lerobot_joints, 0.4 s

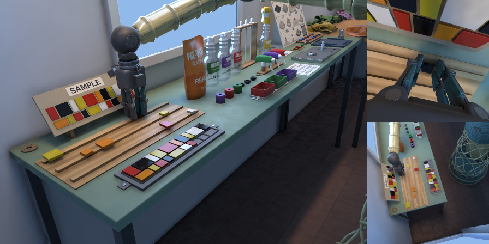R joints 101 47 65 87 99 74 -103, 838 -326 32, 0 0 -100, -64 -77 0, 32. Torso joints 579. Camera 607 585 414, 8 -90 -43, -100 -5 -7
{"j1.pos": 101.4, "j2.pos": 46.7, "j3.pos": 65.5, "j4.pos": 86.9, "j5.pos": 98.8, "j6.pos": 74.4, "j7.pos": -103.0, "grip.pos": 28, "t1.pos": 578.5}

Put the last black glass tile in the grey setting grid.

{"j1.pos": 101.4, "j2.pos": 46.7, "j3.pos": 65.5, "j4.pos": 86.9, "j5.pos": 98.9, "j6.pos": 74.4, "j7.pos": -103.4, "grip.pos": 19, "t1.pos": 578.5}
